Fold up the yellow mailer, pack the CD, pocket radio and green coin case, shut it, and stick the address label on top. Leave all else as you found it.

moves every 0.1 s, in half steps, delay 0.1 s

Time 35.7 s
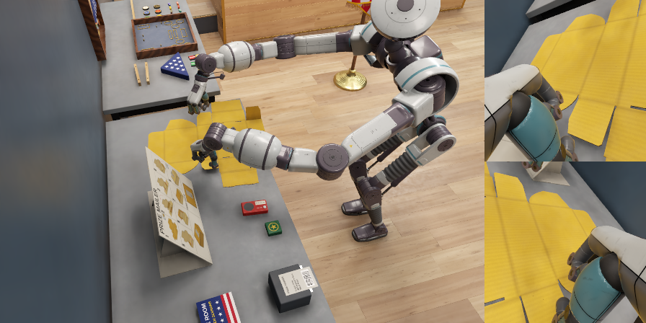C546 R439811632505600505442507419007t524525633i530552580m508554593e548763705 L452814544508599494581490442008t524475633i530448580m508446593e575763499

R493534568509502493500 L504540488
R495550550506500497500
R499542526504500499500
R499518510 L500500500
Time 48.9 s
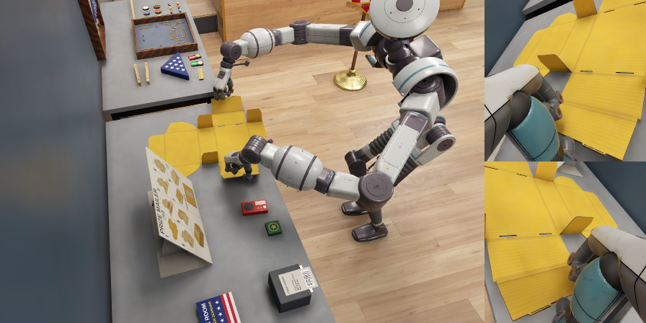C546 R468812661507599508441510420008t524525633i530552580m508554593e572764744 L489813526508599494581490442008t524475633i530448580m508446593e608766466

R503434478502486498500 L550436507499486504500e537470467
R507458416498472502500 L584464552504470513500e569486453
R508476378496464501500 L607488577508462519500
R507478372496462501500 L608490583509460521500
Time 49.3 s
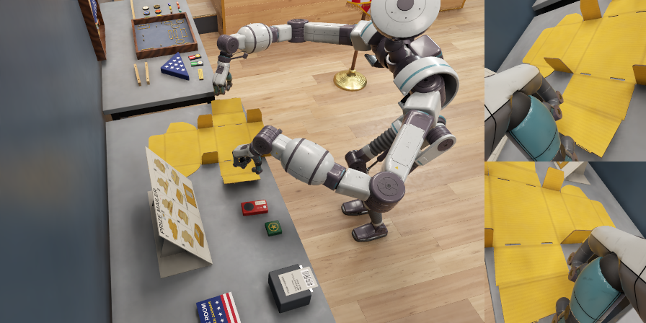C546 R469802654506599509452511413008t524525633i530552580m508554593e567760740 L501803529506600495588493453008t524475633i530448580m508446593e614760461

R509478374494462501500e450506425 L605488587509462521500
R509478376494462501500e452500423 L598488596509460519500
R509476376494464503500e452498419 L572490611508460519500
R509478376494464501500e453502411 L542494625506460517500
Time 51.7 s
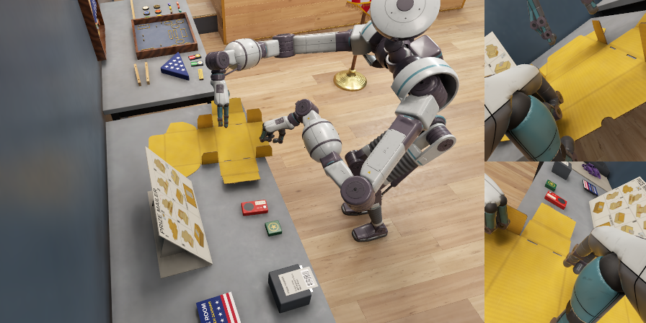C546 R472792604500600502502502400106t522492653i530620657m506617655e547761704 L522819585477597496596524515008t524475633i530448580m508446593e603791484

Rt500496499
hold
Rt500499500m500502500
hold
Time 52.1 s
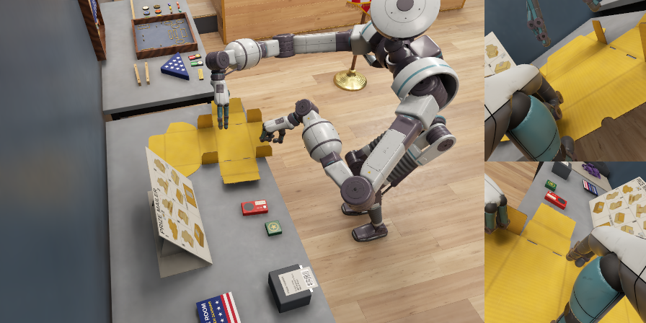C546 R472792604500600502502502400119t521486652i530630653m506630654e547761704 L522819585476597496596524515008t524475633i530448580m508446593e603791484

hold
R500546500 L500526500
R498592500 L500552500
R498626500e516552498 L494570499e518524502
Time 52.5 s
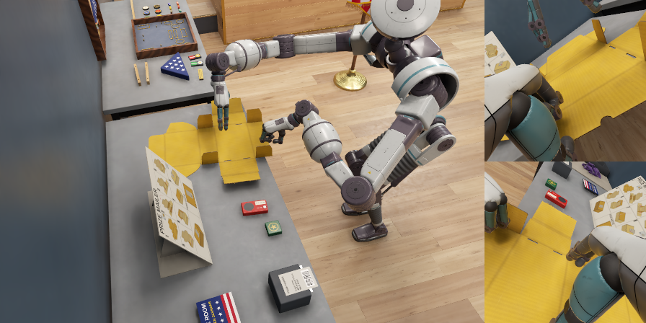C546 R472797604500600502502502400119t521486652i530630653m506630654e547761704 L523822585477597496596524515008t524475633i530448580m508446593e604791484

R496614499 L482558498e512514502
R500590500 L465536493e499504504
R502566500 L451514491e489496507
R502550500 L459500492
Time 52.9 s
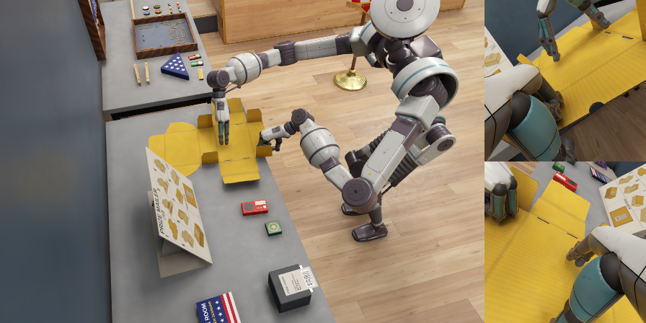C546 R471818604501600502502502400119t521486652i530630653m506630654e550771703 L518832584477597496596524515008t524475633i530448580m508446593e606795485

R500544500 L482496498
R500540500m499501501 L498478500499500504500
L498454498499500506500
Rm499501502 L490442497499500508500e487480494
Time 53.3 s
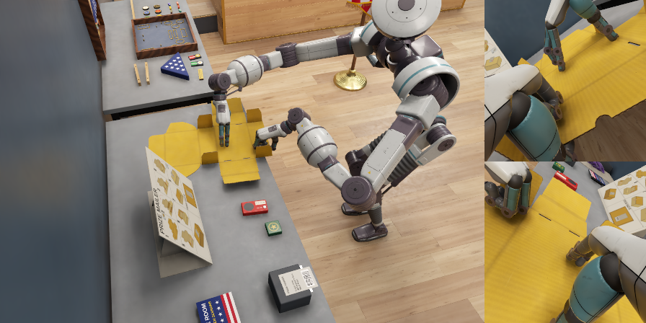C546 R472821603499600498502498400119t521486652i530630653m507630653e551774703 L515828584475597496596525515008t524475633i530448580m508446593e604794486

L482440496499500508500e482474496
Rm498502502 L472442496499500508500e480474497
R500536502m498503503 L465446493499500508500e480476501
Rt501502501 L455452492499500508500
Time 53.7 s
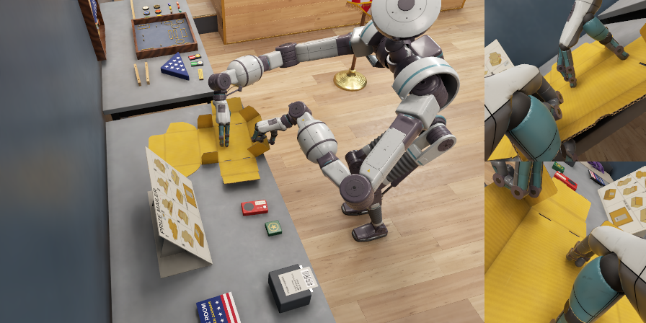C546 R471821603499600498502498400119t521485651i530630653m507629653e551774703 L511817583469595495594531515009t524477634i530448580m508446593e602790485

L449460491499500506500
Rm498503502 L443468490499500506500
Rm498504501 L443476490499500504500e483484506
Rm497504501 L459488492e488486502
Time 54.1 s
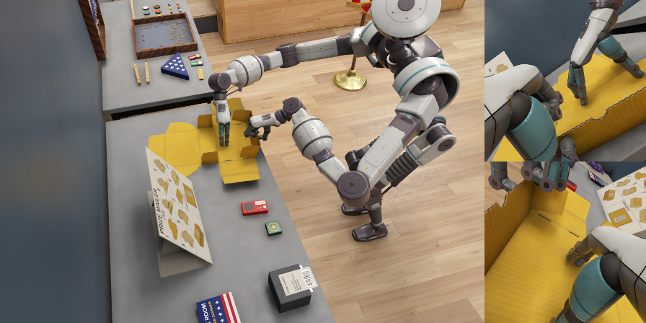C546 R471821603499600497502497400119t521486652i530630653m506629655e551775704 L502809581464593494592536515010t524477634i530448580m508446593e598786486

L482496496
L522504503501500496500
L551500509503500490500
L561484510504500482500e499490494
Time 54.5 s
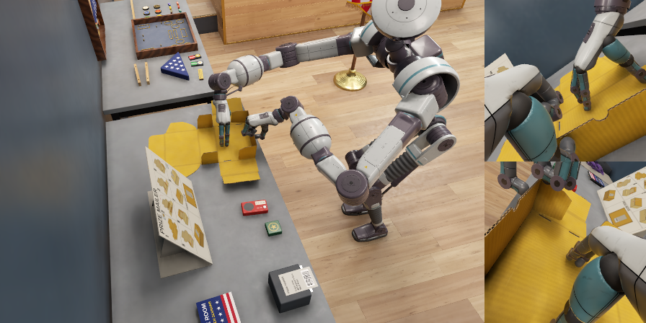C546 R472821604499600497502497400119t521486652i530630653m506630655e551775704 L502807581465593494592536515009t524476634i530448580m508446593e597785486

Rm497504501 L550466507503500476500e484474498
L520444503503500474500e469460504
Rm498505501 L498438500503500476500
Rt502501501 L490454499502500484500
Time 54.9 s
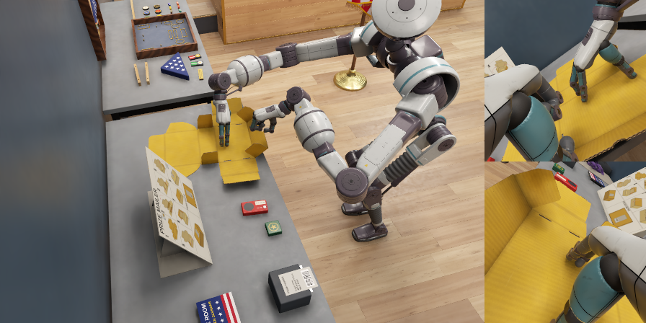C546 R472821604499600497502497400119t521486652i530630653m506629655e551775704 L511798583478597497596523516008t524475633i530448580m508446593e595781485

hold
hold
hold
Rm497506500
L492504499
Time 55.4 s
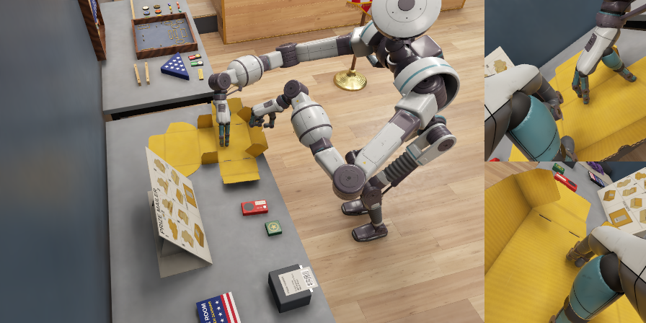C546 R472821604499600497502497400119t521487652i530630653m506629655e551775704 L511794583482598497597518516008t524475633i530448580m508446593e591778487

Lt499500500i500500501
Rt502500500 Lt500502504i500506514
Lt499510514i500499549
Rt502499500 Lt499525519i498463570
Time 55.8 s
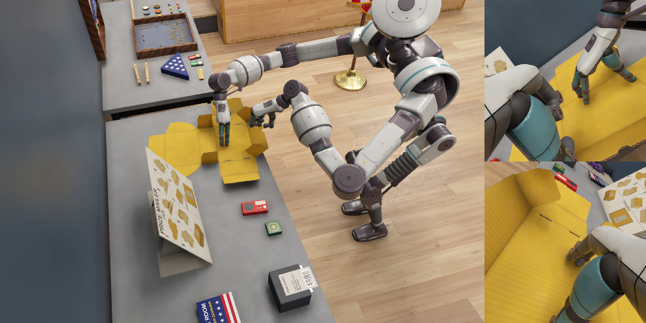C546 R472821604499600498502498400119t521487652i530630653m506630654e551775704 L511794583482598497597518516006t523476636i530453590m508446593e591778487

Rm497506500 Lt499532513i494420553
Lt499525504i493431522
Rt502499499 Lt499513499i493459498
hold
